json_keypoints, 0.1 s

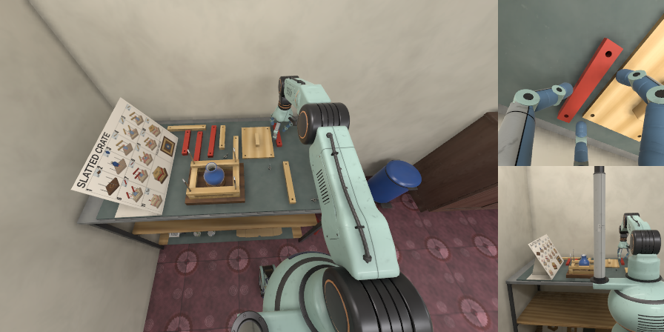R 693 12 56, 0 0 -100, 0 100 0, 76, tips 0 -21 147, 50 29 147, -50 29 147. Base. Camera 38 207 737, 54 -3 -84, -5 -100 0
{"arm": {"points": [693.4, 11.4, 176.1, 693.5, -36.3, 56.0, 693.3, 59.4, 56.1], "thumb": [0.0, -21.0, 146.6], "index": [50.4, 29.0, 146.7], "middle": [-50.3, 29.5, 146.6]}, "base": [0.0, 0.0, 0.000]}

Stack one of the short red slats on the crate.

{"arm": {"points": [694.3, 12.4, 168.1, 694.6, -35.2, 48.0, 694.3, 60.3, 48.1], "thumb": [0.0, -21.1, 146.6], "index": [50.3, 28.9, 146.6], "middle": [-50.1, 29.3, 146.6]}, "base": [0.0, -0.1, 0.000]}
